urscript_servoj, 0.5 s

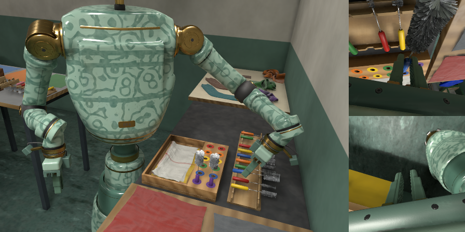R joints -19 20 -13 134 147 123 75, 247 -237 46, 13 -1 -99, -99 9 -13, 15. L joints 16 51 -12 90 120 -123 93, 366 380 100, -19 -41 -89, 66 -73 19, 13. Torso joints 405. Base. Camera 987 -77 646, -86 26 -43, 27 96 5
servoj([-0.3353, 0.3463, -0.2198, 2.3351, 2.5617, 2.1412, 1.3128]) # right
rq_move(220) # right
servoj([0.2771, 0.8915, -0.2173, 1.5713, 2.1005, -2.1474, 1.6220]) # left
rq_move(225) # left
set_torso([0.405])
set_base([0.000, 0.000, 0.0000])

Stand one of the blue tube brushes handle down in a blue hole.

servoj([-0.3355, 0.3460, -0.2200, 2.3345, 2.5613, 2.1399, 1.3130]) # right
servoj([-0.0596, 0.8796, 0.1218, 1.8494, 1.9488, -2.0348, 1.2733]) # left
rq_move(234) # left
set_base([0.000, 0.000, -0.0006])
